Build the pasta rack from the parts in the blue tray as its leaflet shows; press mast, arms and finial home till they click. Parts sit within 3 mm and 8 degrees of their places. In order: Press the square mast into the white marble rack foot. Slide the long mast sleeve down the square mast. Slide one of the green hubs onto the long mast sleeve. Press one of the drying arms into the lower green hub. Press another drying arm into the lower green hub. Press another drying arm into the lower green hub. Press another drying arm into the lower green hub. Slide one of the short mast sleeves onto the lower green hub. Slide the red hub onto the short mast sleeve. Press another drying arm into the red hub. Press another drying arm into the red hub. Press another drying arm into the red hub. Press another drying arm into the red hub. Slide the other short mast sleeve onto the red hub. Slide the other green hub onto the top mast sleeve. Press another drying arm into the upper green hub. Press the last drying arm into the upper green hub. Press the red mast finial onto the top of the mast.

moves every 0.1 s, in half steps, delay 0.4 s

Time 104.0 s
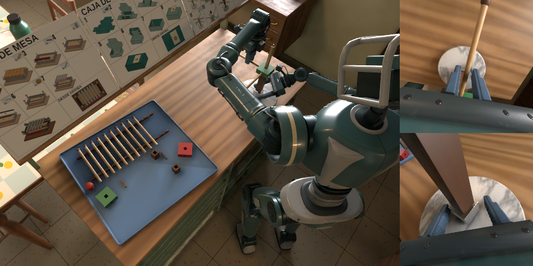C557 R584766485415553494493500600067e691729445 L568727498499600501565500576022e530683436

L409532427498504500500
L404536420498506500500
L400538417498506500500
L400538417
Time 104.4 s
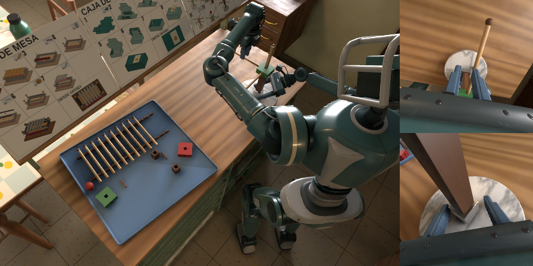C557 R585766485415553494493500600067e691729445 L560720496500600500565500576022e525680432

L400538417498504498500
L402538417498506500500
L402538417
L402538419498504500500
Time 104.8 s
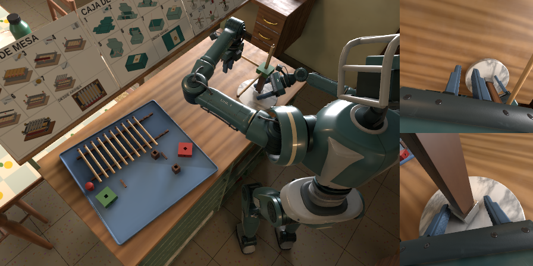C557 R585766485415553494493500600067e691729445 L540726479499600500568500573022e507684414

L400536419498504498500
L400536417498506500500
L402536417
L402538417500504500500
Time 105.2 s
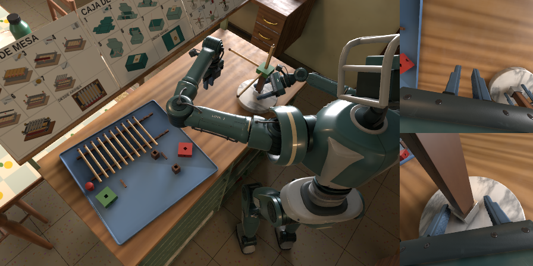C557 R585766485415553494493500600067e691729445 L520733460499600500570500571022e497685391

L400538417500504500500
L400538419500504500500
L402538421498504500500e509488443
L405540426498504500500e511492455
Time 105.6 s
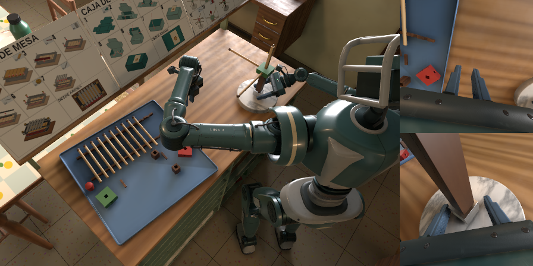C557 R585766485415553494493500600067e691729445 L500740442500600500573500569022e494682369

L414544452500504500500e503500486
L425550479
L446546506
L467538514
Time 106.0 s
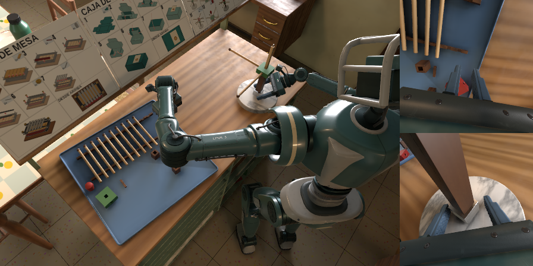C557 R585766485415553494493500600067e691729445 L480747424500600500575500566022e496678354

L485522513
hold
hold
L499502504
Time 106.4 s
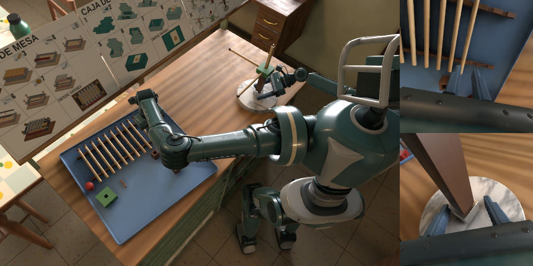C557 R584765485415553494493500600067e691729445 L465756417500600500576500565022e496679355

hold
hold
hold
L499502504
hold
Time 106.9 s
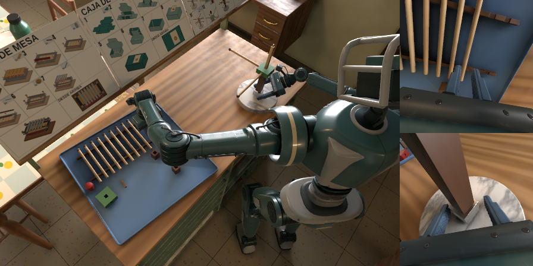C557 R585766485415553494493500600067e691729445 L463759419500600500576500565022e496680357

hold
L492514511
L482528519
L479540522
L482544519
L489542512
L495536507
L497522504
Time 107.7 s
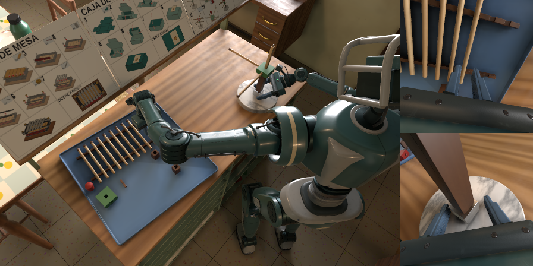C557 R585766485415553494493500600067e691729445 L461761420500600500576500565022e495681360

hold
hold
L499504504498500500478
hold
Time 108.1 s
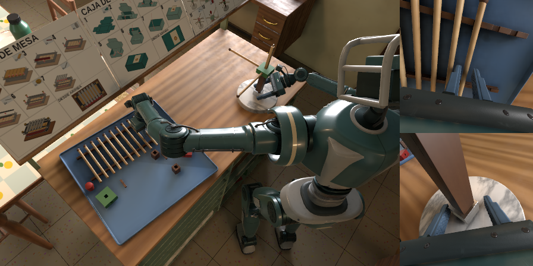C557 R585765485415553494493500600067e691729445 L459769422500600500576500565022e495683365

hold
hold
hold
hold
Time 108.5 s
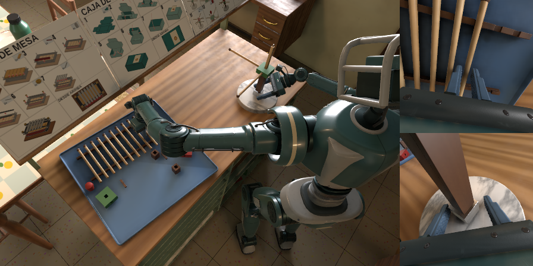C557 R585766485415553494493500600067e691729445 L459770422500600500576500565015e495683366

L505486497
L512468492
L525438485502502500500
L539418479502508500500
L556404483508522502500
L575404494512538502500e522480419
